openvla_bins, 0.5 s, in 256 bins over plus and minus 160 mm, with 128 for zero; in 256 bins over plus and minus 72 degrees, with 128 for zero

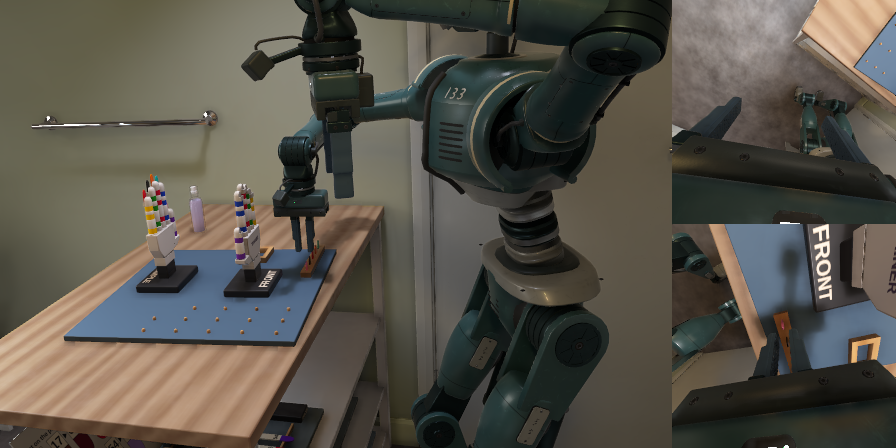R -68 47 1365, 6 94 32, -98 0 19, 16. L 3 -59 741, 7 95 32, -9 -31 95, 110. Base. Camera 552, -7 -95 -32

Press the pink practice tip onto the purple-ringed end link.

128 135 130 128 128 128 36 128 128 128 128 128 128 255 128 128 128
